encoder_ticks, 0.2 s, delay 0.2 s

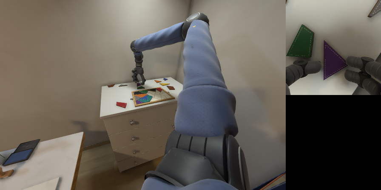R joints -30 126 13 85 -69 32 113, 705 -750 17, 2 0 -100, 99 -15 2, 45, tips 0 -35 159, 15 33 160, -15 33 160. Torso joints 545. Base. Head -51 32. Camera 111 -78 433, 53 -66 -53, -78 -63 0
1703,3476,2193,3010,1264,2407,3336,45,0,-35,159,15,33,160,-15,33,160,545,0,0,2048,1467,2407

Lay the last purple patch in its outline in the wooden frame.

1699,3473,2194,3013,1269,2402,3339,45,0,-35,159,15,33,160,-15,33,160,545,0,0,2048,1468,2407
